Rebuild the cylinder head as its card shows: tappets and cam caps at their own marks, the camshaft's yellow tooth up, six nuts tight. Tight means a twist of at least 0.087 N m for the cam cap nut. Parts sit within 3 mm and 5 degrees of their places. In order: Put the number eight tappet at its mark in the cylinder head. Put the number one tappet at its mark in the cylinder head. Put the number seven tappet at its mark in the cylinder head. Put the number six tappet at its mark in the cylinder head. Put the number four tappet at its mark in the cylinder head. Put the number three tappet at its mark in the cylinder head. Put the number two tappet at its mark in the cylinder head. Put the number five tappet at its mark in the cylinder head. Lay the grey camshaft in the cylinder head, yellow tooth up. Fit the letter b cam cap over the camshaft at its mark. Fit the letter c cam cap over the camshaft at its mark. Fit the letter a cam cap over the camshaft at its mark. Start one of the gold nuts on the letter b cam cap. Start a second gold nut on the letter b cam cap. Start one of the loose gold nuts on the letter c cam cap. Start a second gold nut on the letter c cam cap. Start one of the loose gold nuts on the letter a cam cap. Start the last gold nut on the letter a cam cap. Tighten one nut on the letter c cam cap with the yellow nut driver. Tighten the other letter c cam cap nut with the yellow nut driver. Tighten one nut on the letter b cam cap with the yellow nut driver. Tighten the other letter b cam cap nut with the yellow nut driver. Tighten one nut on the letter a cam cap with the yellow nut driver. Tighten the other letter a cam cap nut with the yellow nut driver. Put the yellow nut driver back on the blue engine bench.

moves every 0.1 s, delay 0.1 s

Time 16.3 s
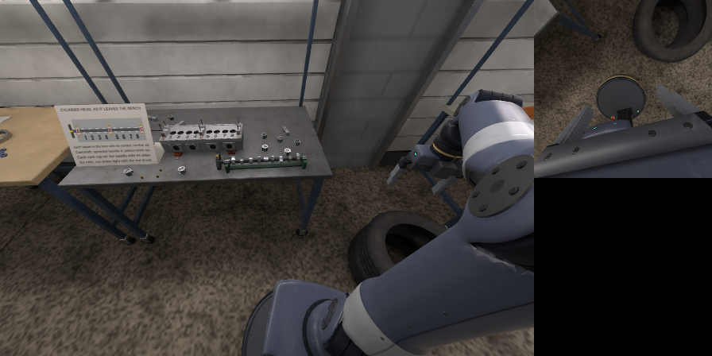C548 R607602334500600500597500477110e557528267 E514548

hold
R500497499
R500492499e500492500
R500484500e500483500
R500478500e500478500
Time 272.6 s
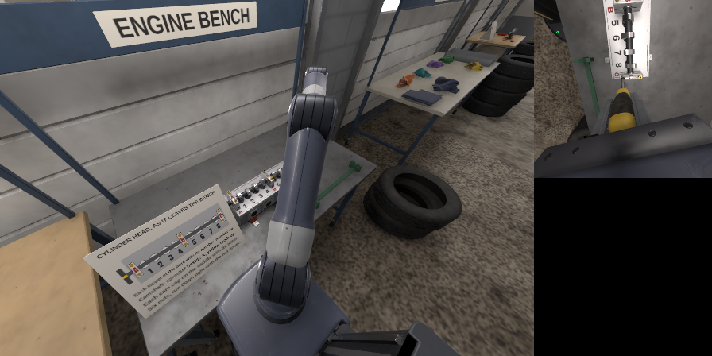C548 R543616423500600500428500569029e525550340 E460548

R500500499500557500500
R500500499500559500500
R500500498500558500500
R500500498499558500500
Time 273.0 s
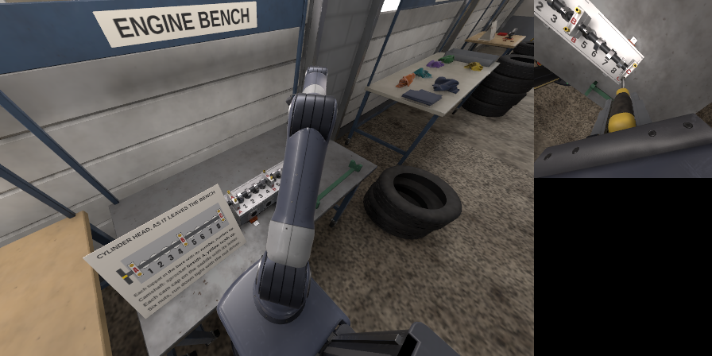C548 R543616423500600500495500600029e525550340 E460548

R499500499499559500500
R499500499499558500500
R499500498499559500500
R500500498499559500500
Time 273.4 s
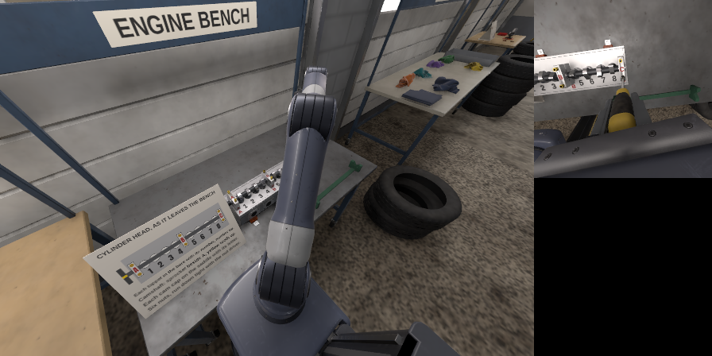C548 R543616423501600500580499560029e525550340 E460548

R500500498499559501500
R499500498500559501500
R499500498500558500500
R499500498499558501500
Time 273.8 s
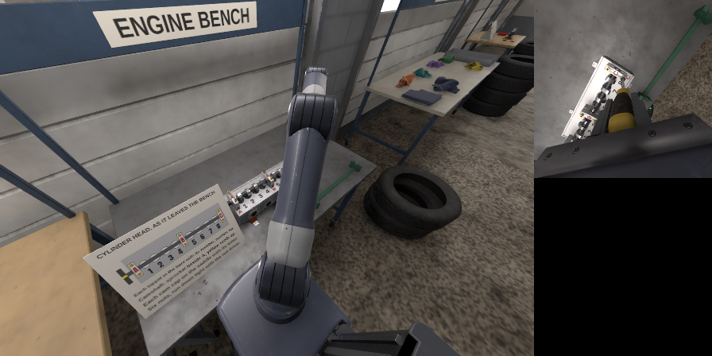C548 R543616423501600501597499478029e525550340 E460548

R500500499500559501500
R499500499500558501500
R499500499500559500500
R499500499500559500500
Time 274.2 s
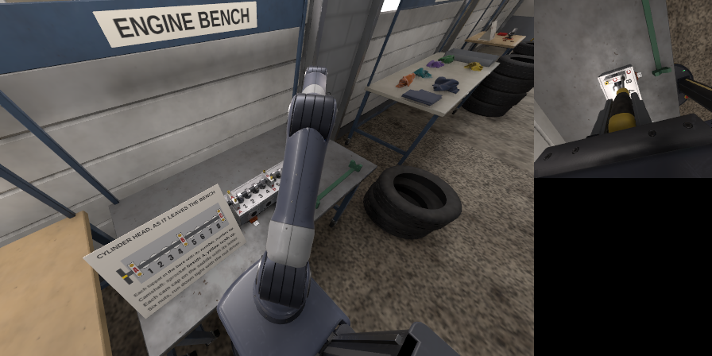C548 R543616423501600500554499416029e525550340 E460548

R500500499500558501500
R500500498500559501500
R499500498500559500500
R499500499500556500500
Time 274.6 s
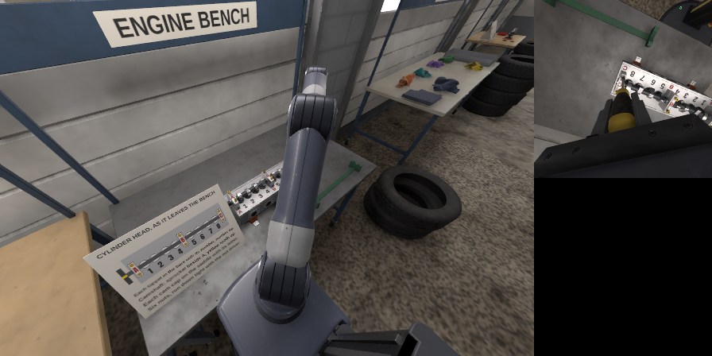C548 R543616423501600500461500408029e525550340 E460548

R499500499500543500500
R499500499500528500500
R499500498500514500500
R499500498500506500500
